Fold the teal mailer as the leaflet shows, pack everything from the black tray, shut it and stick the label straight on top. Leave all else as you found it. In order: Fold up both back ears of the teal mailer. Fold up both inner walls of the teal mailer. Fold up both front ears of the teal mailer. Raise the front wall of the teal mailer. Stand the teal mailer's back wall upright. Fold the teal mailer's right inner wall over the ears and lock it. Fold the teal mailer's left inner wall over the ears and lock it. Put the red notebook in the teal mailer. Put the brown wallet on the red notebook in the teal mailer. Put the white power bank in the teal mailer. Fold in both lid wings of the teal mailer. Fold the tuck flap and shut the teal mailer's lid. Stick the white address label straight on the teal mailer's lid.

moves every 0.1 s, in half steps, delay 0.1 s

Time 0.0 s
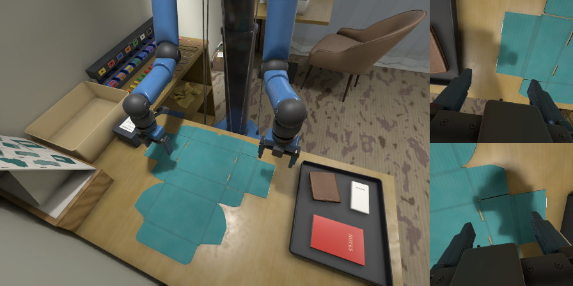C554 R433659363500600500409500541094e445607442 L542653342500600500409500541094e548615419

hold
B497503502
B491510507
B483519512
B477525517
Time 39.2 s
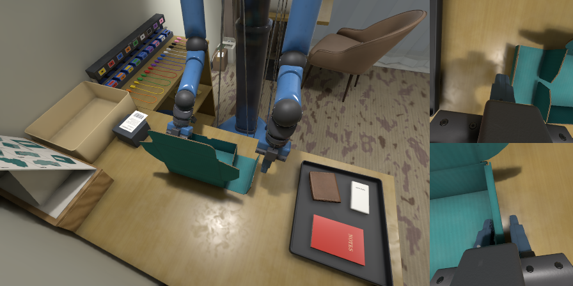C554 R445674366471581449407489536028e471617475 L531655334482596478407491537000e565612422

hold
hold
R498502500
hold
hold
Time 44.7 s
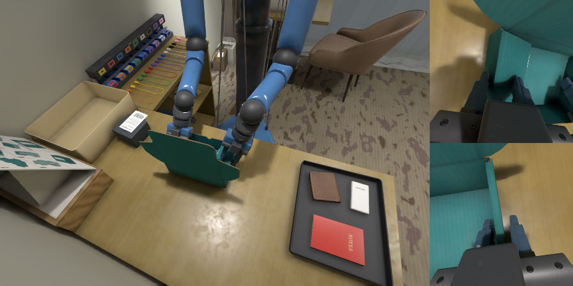C554 R446675366473582449406490534028e470616473 L499664347471592473408481534041e559614430

L503534490457496478500
L509536489466500483473
L511534491477502488500
L509538493487500491500
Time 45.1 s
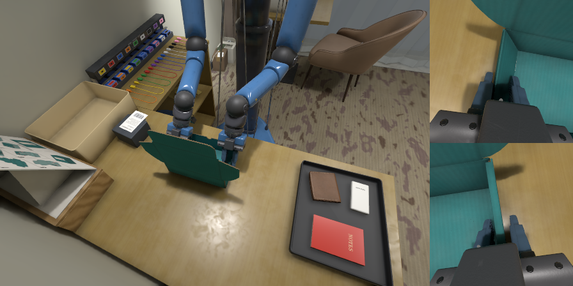C554 R446675366473582449406490534028e470616473 L501668345485583446406505535024e562616437

R495522494 L510538495495498492500
L508532495499498494500
hold
L504522498502500496500
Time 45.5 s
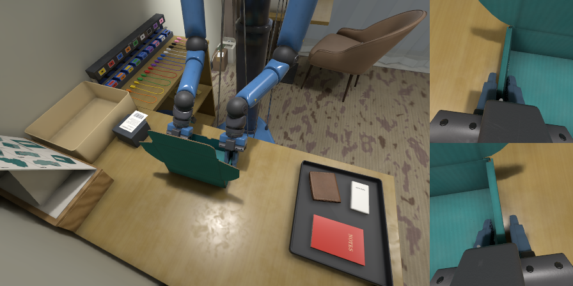C554 R446675366473582449406490534028e470616473 L503671344486580441406509534018e562616438

hold
hold
hold
hold
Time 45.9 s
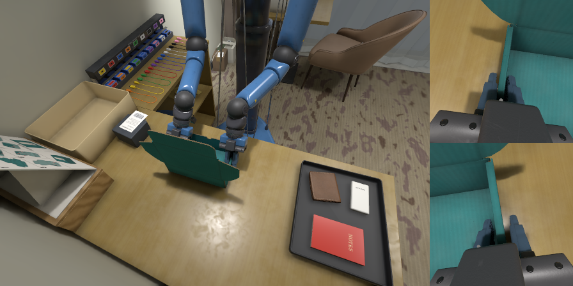C554 R446675366473582449407490534028e470616473 L503672344486580441406509534017e562616438

hold
hold
hold
hold
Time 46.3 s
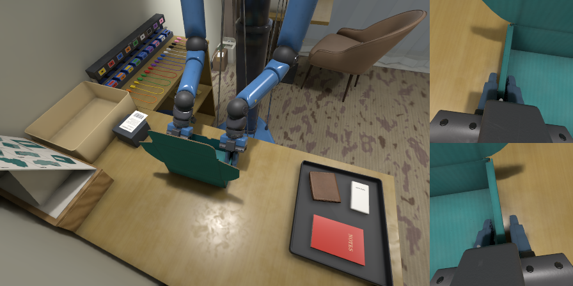C554 R446675366473582449407490534028e470616473 L503672344486580441407509534017e562616438

hold
hold
hold
L502522498
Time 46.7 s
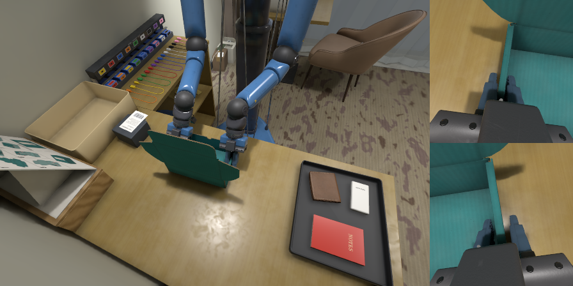C554 R446675366473582449407490534028e470616473 L503672344486580441407509534017e562616438

L502530498
L500536498
L500540498
L502546496
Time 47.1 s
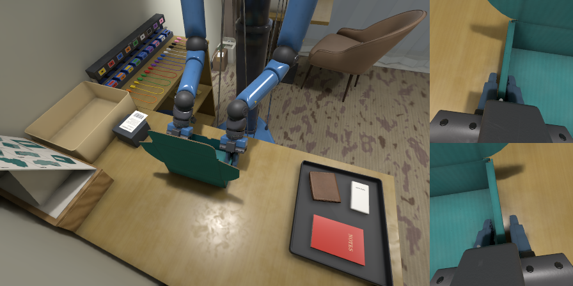C554 R446675365473581449407490534028e470616473 L503674344487580442406509534017e562616437

R495524494 L500550496498500498490
R495532494 L500548496498500498509
R495538492498500502500 L499548494
R495540492
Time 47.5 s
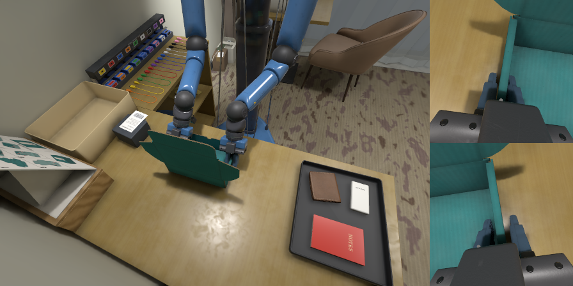C554 R446675365473581448406490534028e470616472 L503675345488582444406509533017e561615436

L499546494
hold
hold
hold
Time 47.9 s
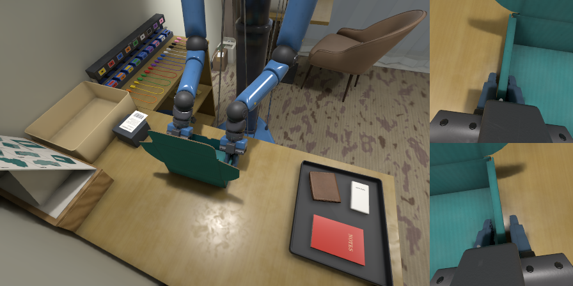C554 R446675366474582450406490533028e470616472 L503675345487583445407509535018e561615436

R493534493 L499540492492498499510
R493514493 L499518492
R491496493 L499496492
R491492491 L499490492
R495498494492500503500 L499494494490500501500
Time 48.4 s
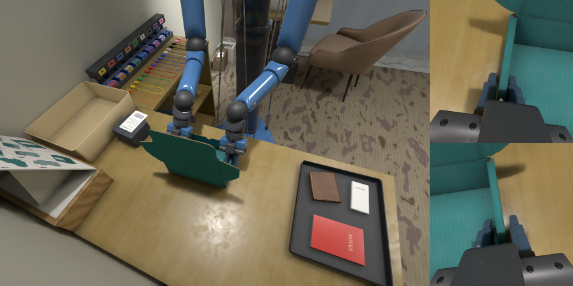C554 R445675365473582450406490534028e470617473 L503675344488583445407510534024e561616437

hold
hold
hold
hold
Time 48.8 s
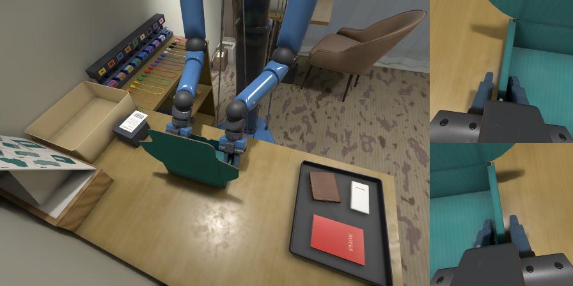C554 R445674365472581448406490534028e470617474 L503674344488581442407511534028e562616438

hold
hold
hold
R500496502499502494500 L498496500503500506500
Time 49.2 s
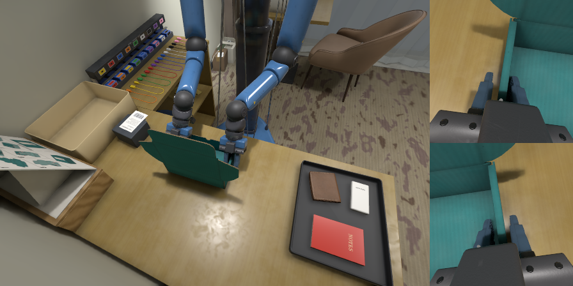C554 R445674365472581448406490534028e470617474 L503674344488581442407511534028e562616438

R502482504499504488500 L498484502507500511500
R505444510501504486500 L499444508511500511500
R510408517502504486500 L501402512513500509500
R513384529505502489500 L501378512509500505500
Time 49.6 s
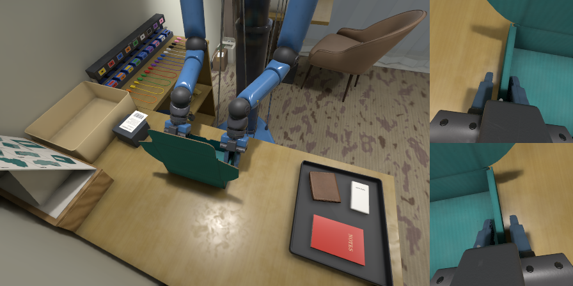C554 R446665366478583448407498536028e470617476 L503665345482583447406502534028e563616438

R514376541506500495500 L503376510506500499500
R517376548 L503402506
R520380554 L500434500
R520380556 L500468498
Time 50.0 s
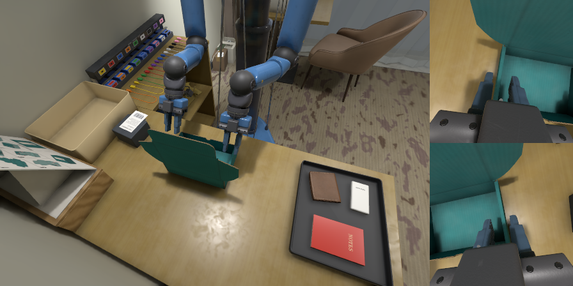C554 R449638375481585450407500536028e471617479 L503642347482585450406500534028e561615436

R520386554 L500490498
R515412543
R509442529
R505472513
